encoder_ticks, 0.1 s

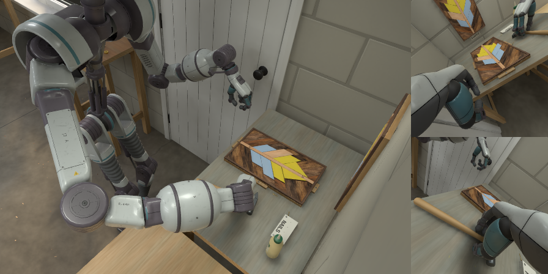R joints 70 42 -78 85 106 -54 -62, 668 -101 883, 1 9 -100, 0 100 9, 35, tips 21 31 153, 34 86 154, 9 86 154. L joints 4 22 13 132 32 -90 -4, 484 324 948, 0 0 -100, -98 22 0, 4, tips 24 -41 133, 27 -76 135, 8 -54 93. Torso joints 556. Base. Camera 787 -750 1897, -27 63 -73, 90 43 3
2841,2524,1160,3014,3249,1431,1338,35,21,31,153,34,86,154,9,86,154,2094,2298,2192,3549,2414,1021,1997,4,24,-41,133,27,-76,135,8,-54,93,556,0,0,2048

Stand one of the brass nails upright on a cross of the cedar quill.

2853,2531,1163,3028,3254,1424,1351,36,23,30,154,34,86,154,9,86,154,2113,2283,2172,3539,2396,1023,2015,4,24,-40,133,27,-76,135,8,-54,93,556,0,0,2048
